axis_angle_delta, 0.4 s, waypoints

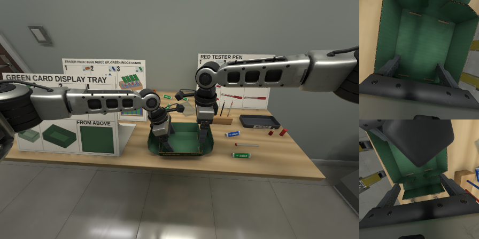R 459 -81 86, 0 0 -100, 100 -3 0, 102. L 462 34 16, 0 -32 -95, -100 1 0, 92. Base. Head 0 40. Camera 123 0 413, 77 0 -64, 0 -100 0

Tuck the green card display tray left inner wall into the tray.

right position: 0.1 -0.3 -2.0; rotation: -0.01 -0.06 1.00 1.8
left position: 0.0 0.0 -1.3; rotation: 0.88 0.41 0.25 0.3; gripper: 9.2
base: 0.0 0.0 0.0
